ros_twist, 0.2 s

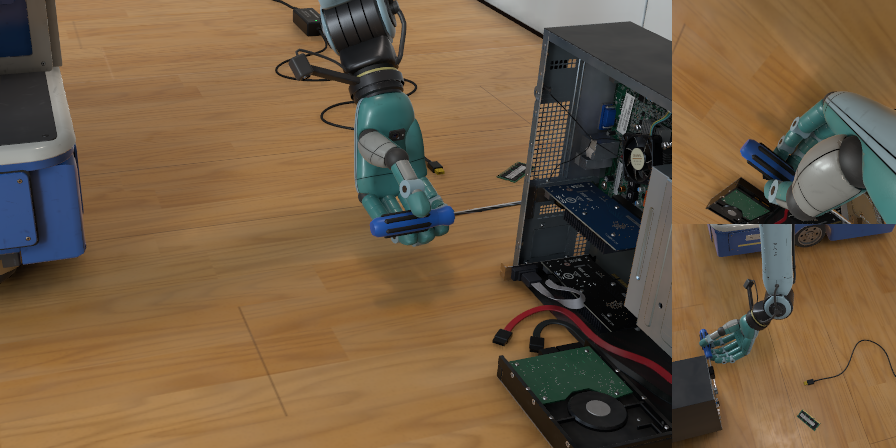R 443 625 88, 97 10 -20, -20 -3 -98, 18, tips 19 38 148, 26 74 149, 5 73 150, -16 73 145, -33 70 130. Camera 1283 236 573, -83 29 -47, 32 95 3

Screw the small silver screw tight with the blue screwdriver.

twist: {linear: {x: -0.030, y: 0.002, z: -0.016}, angular: {x: 0.09, y: -0.12, z: -0.26}}
gripper: {position: 0.003}
thumb: {thumb_x: 0.000, thumb_y: 0.000, thumb_z: 0.000}
index: {index_x: 0.000, index_y: 0.000, index_z: 0.000}
middle: {middle_x: 0.000, middle_y: 0.000, middle_z: 0.000}
ring: {ring_x: 0.000, ring_y: 0.000, ring_z: 0.000}
little: {little_x: 0.000, little_y: 0.000, little_z: 0.000}
